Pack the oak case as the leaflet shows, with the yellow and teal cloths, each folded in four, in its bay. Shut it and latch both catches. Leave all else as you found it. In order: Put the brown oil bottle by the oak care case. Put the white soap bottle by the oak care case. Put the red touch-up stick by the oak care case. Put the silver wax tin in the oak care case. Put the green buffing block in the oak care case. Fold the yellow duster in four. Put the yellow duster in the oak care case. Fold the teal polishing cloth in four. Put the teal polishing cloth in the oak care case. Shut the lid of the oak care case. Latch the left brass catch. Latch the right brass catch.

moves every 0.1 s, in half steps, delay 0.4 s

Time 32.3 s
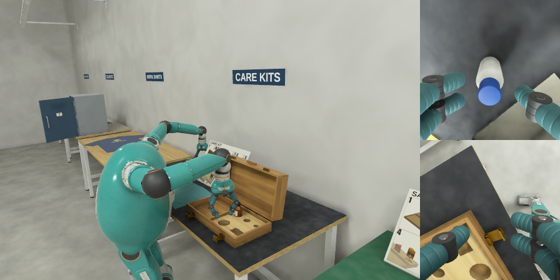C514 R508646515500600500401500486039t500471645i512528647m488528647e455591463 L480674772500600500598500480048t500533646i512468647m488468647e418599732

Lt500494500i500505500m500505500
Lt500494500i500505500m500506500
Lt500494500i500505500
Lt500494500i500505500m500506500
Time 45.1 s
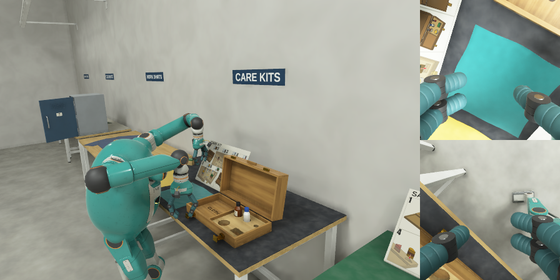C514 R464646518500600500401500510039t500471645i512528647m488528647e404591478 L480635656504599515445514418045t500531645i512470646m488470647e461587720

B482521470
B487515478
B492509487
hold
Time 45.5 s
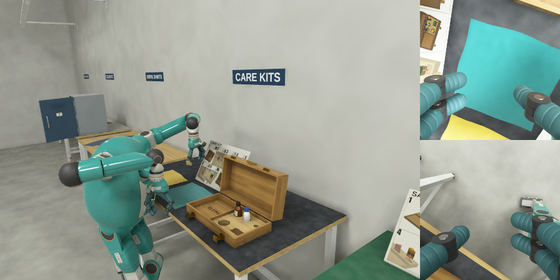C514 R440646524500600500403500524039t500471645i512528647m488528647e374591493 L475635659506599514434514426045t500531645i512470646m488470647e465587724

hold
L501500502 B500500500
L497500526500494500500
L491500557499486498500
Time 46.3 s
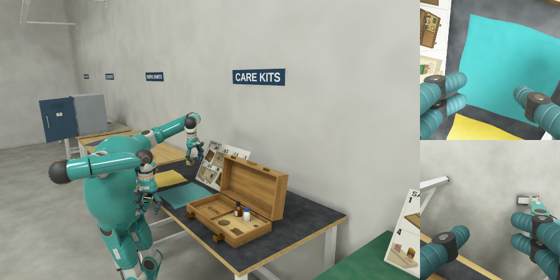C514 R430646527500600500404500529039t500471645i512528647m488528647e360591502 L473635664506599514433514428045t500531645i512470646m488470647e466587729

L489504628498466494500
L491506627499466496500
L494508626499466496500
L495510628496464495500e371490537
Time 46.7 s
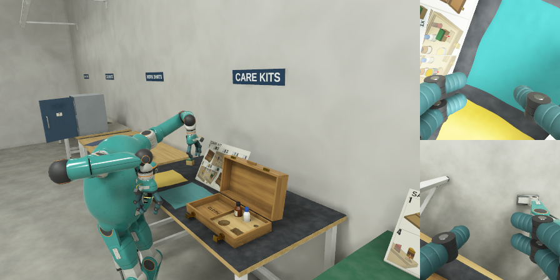C514 R430646527500600500404500529039t500471645i512528647m488528647e360591503 L470636688507599512449514415045t500531645i512470646m488470647e450587750

L496510626496462495500
L498510625496462495500
L499514627498460494500
L503514626498460492500
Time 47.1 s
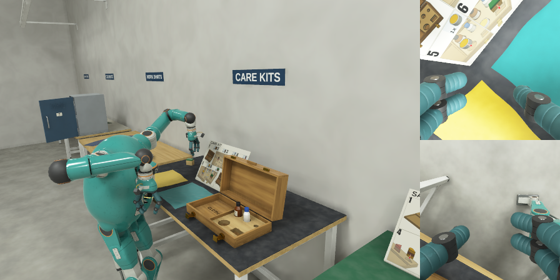C514 R430646527500600500404500529039t500471645i512528647m488528647e360591503 L469638716507599512474514404045t500531645i512470646m488470647e422584766

L505516626496458493500e449498496
L506520625496458495500e468502497
L508522624498458494500e485502498
L511522626498454492500e498500501
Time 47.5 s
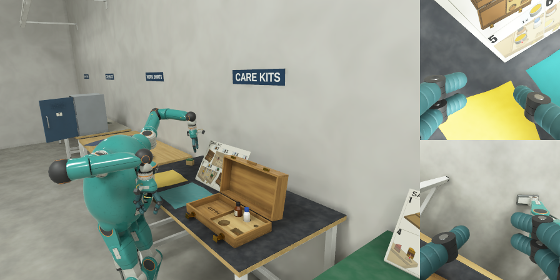C514 R430646527500600500404500530039t500471645i512528647m488528647e360591503 L469641744508599511503510401045t500531645i512470646m488470647e399582770

L515524625498452492500e511502503
L518526622498452492500e526506505
L522530621500452492500e538508504
L526532620501448489500e549510505
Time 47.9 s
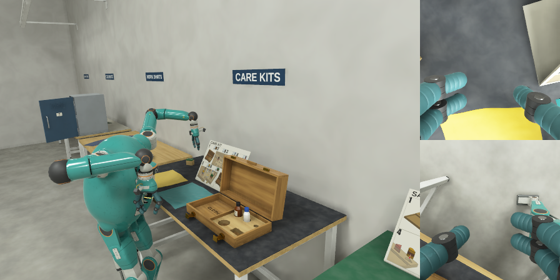C514 R430646527500600500404500530039t500471645i512528647m488528647e360591503 L471645772509599510535506407045t500531645i512470646m488470647e391582769

L530534618501446489500e561514503
L533534617502444487500e573518502
L538540612504444486500
L542542603506444484500
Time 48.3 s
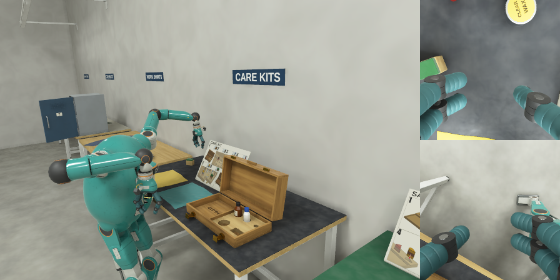C514 R430646527500600500404500530039t500471645i512528647m488528647e360591503 L474651799510599511567502426045t500531645i512470646m488470647e396583770

L538534583508452485500
L531524558507466488500
L518514528504482493500
hold
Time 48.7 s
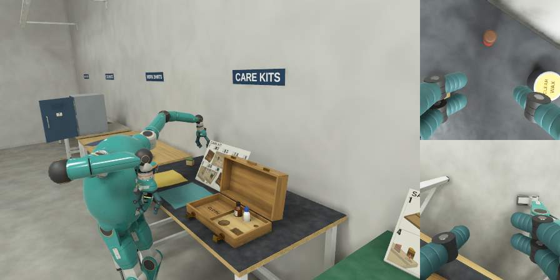C514 R430646527500600500404500529039t500471645i512528647m488528647e360591503 L480658821513598516589496454045t500531645i512470646m488470647e412587770

hold
hold
hold
hold
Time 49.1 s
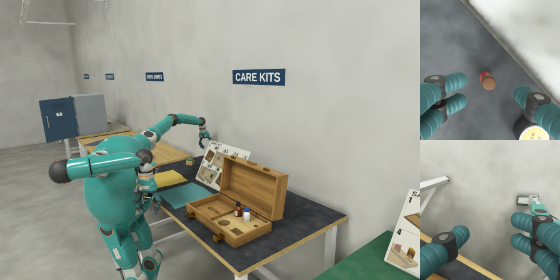C514 R430646527500600500404500529039t500471645i512528647m488528647e360591503 L487663835516596524597489479045t500531645i512470646m488470647e426593767

hold
L502500499
hold
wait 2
L500518500
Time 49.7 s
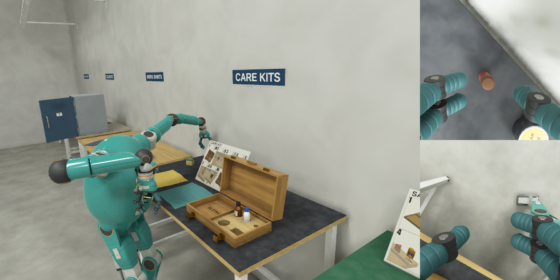C514 R430646527500600500404500530039t500471645i512528647m488528647e360591503 L487663835516596524597489479045t500531645i512470646m488470647e426593767

L500536500
L500548500
L501550502500498500500
L500546500
L498534501
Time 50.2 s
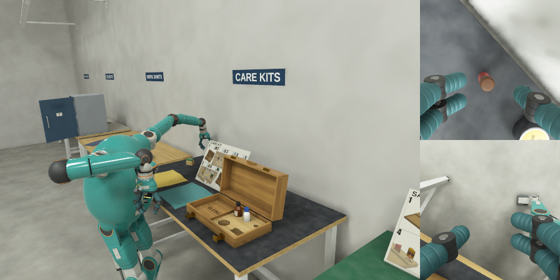C514 R430646527500600500404500530039t500471645i512528647m488528647e360591503 L487665835516596524597489479045t500531645i512470646m488470647e427593767

L498520501
L500506500
hold
hold
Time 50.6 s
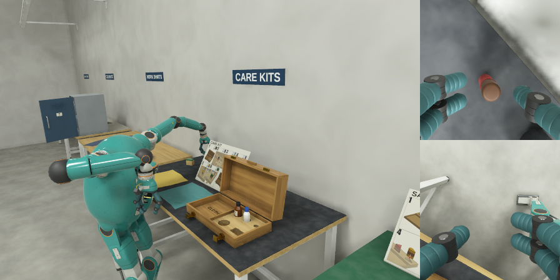C514 R430646527500600500404500529039t500471645i512528647m488528647e360591503 L487675835516596525597489479045t500531645i512470646m488470647e430597767

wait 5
Lt500495500i500505500m500505500
hold
Lt500495500m500505500
Lt500495500i500505500m500505500
Lt500495500i500504500m500505500
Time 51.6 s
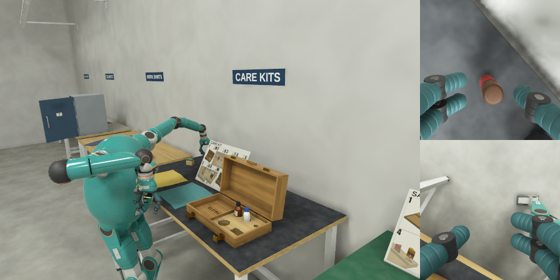C514 R430646527500600500404500530039t500471645i512528647m488528647e360591503 L487677835516596525597489479045t500531645i512470646m488470647e431598767

Lt500495500i500504500m500505500
Lt500495500i500504500m500505500
Lt500495500i500504500m500505500
Lt500495500i500504500m500505500
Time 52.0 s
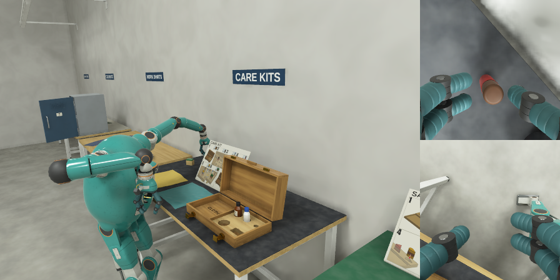C514 R430646527500600500404500530039t500471645i512528647m488528647e360591503 L487677835516596525597489479034t500526645i512475646m488475647e431598767

Lt500495500i500504500m500505500
Lt500495500i500504500m500505500
Lt500495500i500504500m500505500
Lt500495500i500504500m500505500
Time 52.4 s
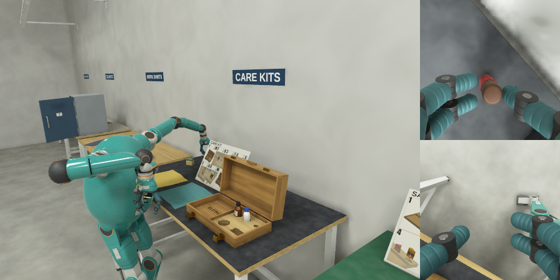C514 R430646527500600500404500529039t500471645i512528647m488528647e360591503 L487677835516596525597489479021t500519645i512480646m488481647e431598767

Lt500500499i500505500m500501500
Lt500497498i500502499m500502499
Lt500493497i500504498m500505498
Lt500489496i500505497m500507497
Lt500492497i500504498m500505498
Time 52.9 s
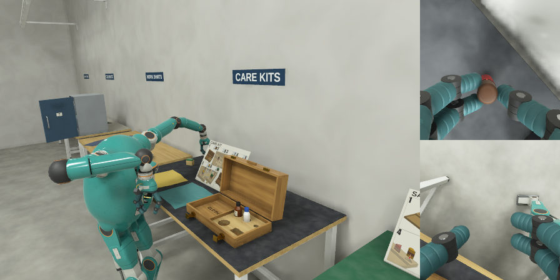C514 R430646527500600500404500530039t500471645i512528647m488528647e360591503 L487677835516596525597489479012t500514646i512484647m488486647e431598767

L498498501i500505499m500506498
hold
Li500506498
hold
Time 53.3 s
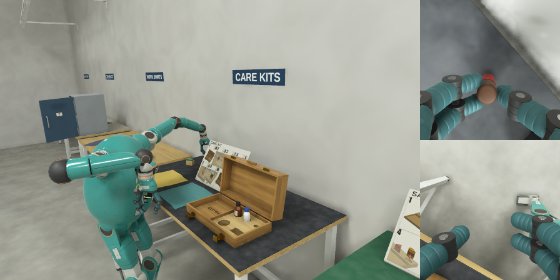C514 R430646527500600500404500530039t500471645i512528647m488528647e360591503 L487677835516596525597489479010t500513645i512485646m488487647e431598767

hold
L499480498
L498456492
L491444469498502501500
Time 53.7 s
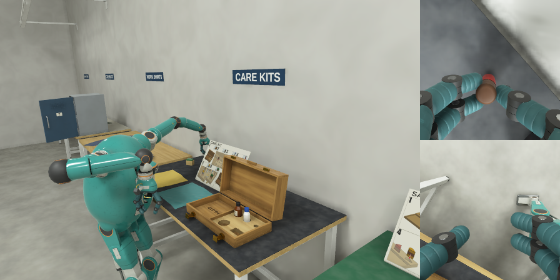C514 R430646527500600500404500530039t500471645i512528647m488528647e360591503 L487677835516596525597489479010t500513645i512485647m488487647e431598767

L482442445496504501500
L476438422496504501500
L470436409497504503500e399470512
L470438401497504505500t500491497i500507498m500508497e407478503
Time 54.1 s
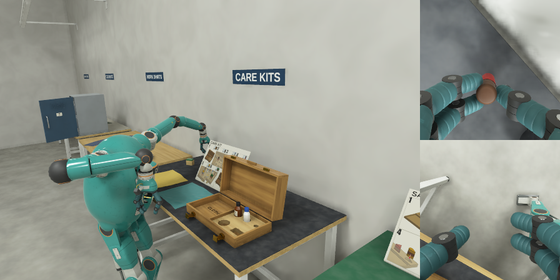C514 R430646527500600500404500530039t500471645i512528647m488528647e360591503 L487672834516596525597489480010t500513645i512485646m488487647e428595767

L470444394497504503500i500508497e423482499
L469448392495504504500t500490496e436482495
L471452390495504505500e448484494
L475458389495504505500e460488493
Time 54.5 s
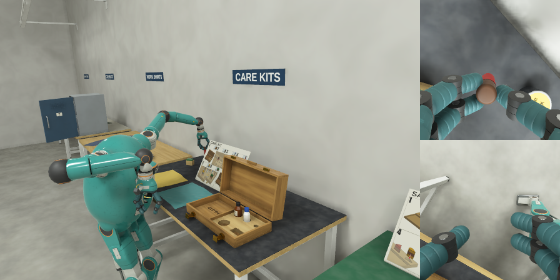C514 R430646527500600500404500530039t500471645i512528647m488528647e360591503 L481660819515596522597490477010t500513645i512485646m488487647e409586770

L478464386495504505500e469490494
L481470383495504504500e482494495
L483472382495504504500e491496498
L486480379495504505500e510498499
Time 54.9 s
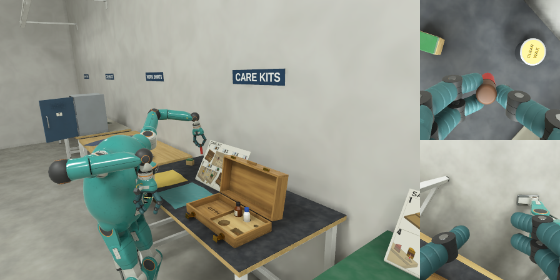C514 R430646527500600500404500530039t500471645i512528647m488528647e360591503 L475648795514597520596491475009t500512645i512485646m488487647e394582770

L492482377497504505500e523498502
L498490376497504505500e543500504
L502494377499504502500e557504504
L507502377499504502500
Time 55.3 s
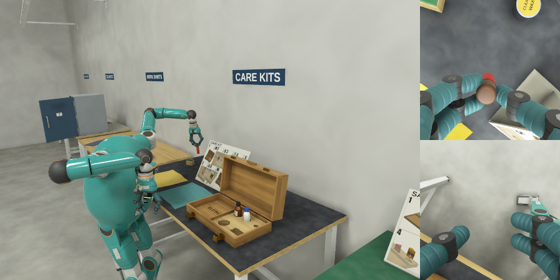C514 R430646527500600500404500529039t500471645i512528647m488528647e360591503 L470640771513598517596492472009t500512645i512485646m488487647e388581769

L509508379499504502500
L512508380501504502500
L514512380500506500500
L514516380499506498500
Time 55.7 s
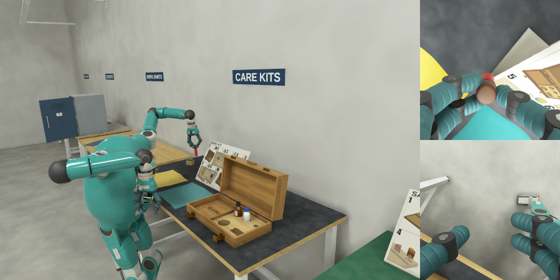C514 R430646527500600500404500530039t500471645i512528647m488528647e360591503 L469637744512598517595494470009t500512645i512485646m488487647e396581769

L514518380499506498500
L514520380501506498500e632524437
L512520380501506498500
L507520379501506496500
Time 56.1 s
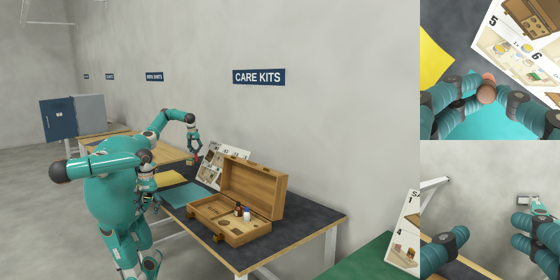C514 R430646527500600500404500530039t500471645i512528647m488528647e360591503 L471639717511598518594495466009t500512645i512485646m488487647e420584767

L503522380501508496500
L500520384500510494500
L498518390500510492500
L494514414500508494500e544496415
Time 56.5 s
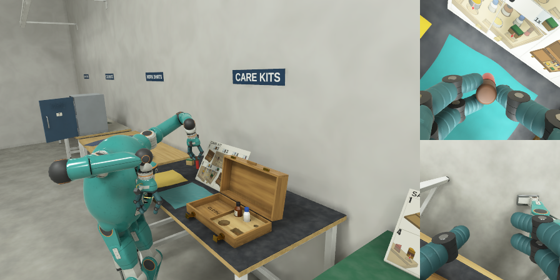C514 R430646527500600500404500529039t500471645i512528647m488528647e360591503 L474642694514597518592494462009t500512645i512485646m488487647e448589753

L494508441501506496500e523478442
L496502472e508482471
hold
hold
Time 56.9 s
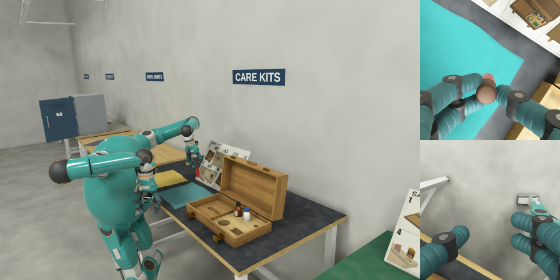C514 R430646527500600500404500530039t500471645i512528647m488528647e360591503 L474647666520596519589490456009t500512645i512485646m488487647e468594730

hold
hold
B504497501
B510491504
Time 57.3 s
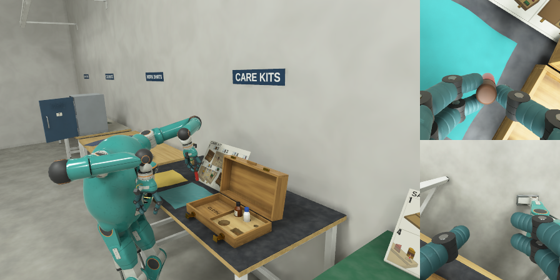C514 R430646527500600500404500530039t500471645i512528647m488528647e360591503 L473648658522596519588489453009t500512645i512485646m488487647e471591721

B517485507
B524479510
B530475512
B535471514
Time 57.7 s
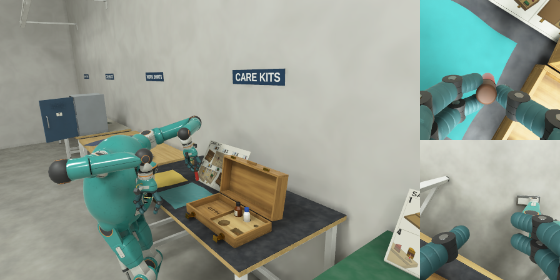C514 R430646527500600500404500529039t500471645i512528647m488528647e360591502 L473648658522596519588489453009t500512645i512485646m488487647e471591721

B538468516
B540466517
B541465516
B541466516
